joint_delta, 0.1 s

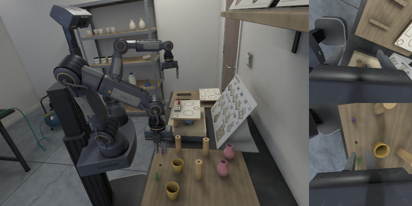R joints 17 -5 0 123 -23 57 -76, 298 -338 119, 1 0 -100, 94 -34 1, 25. L joints -11 21 -12 77 -10 83 -91, 489 255 237, -1 -10 -99, 100 -4 0, 90. Torso joints 511. Base. Camera 249 -915 644, 7 89 -45, 98 -14 -12

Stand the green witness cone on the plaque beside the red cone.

R549495433503499465388500 B500500500
